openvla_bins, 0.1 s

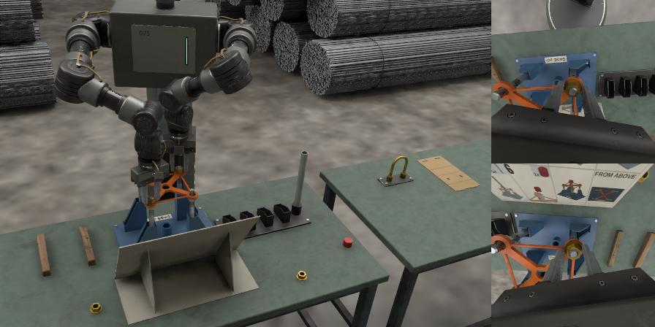R -300 108 1650, -7 84 54, -76 31 -57, 34. L -230 13 1807, -6 84 54, 99 -1 13, 34. Base. Camera 1230, 7 -84 -54

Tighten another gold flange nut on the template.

128 128 128 131 90 104 80 128 128 128 131 91 105 80 128 128 128
